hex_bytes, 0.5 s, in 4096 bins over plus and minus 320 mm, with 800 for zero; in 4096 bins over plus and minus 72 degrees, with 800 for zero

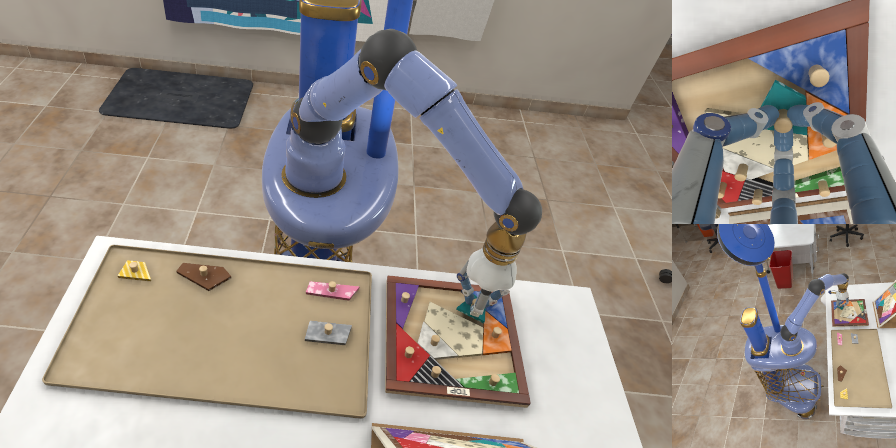R 337 826 606, 0 100 -1, 65 0 -76, 8, tips 0 -14 145, 11 6 146, -9 5 146. Base. Camera 1788, 5 72 70, 100 -7 0

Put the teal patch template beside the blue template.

7FF7FA82D7FC8127F3FFF800800800800800800800800800800800800
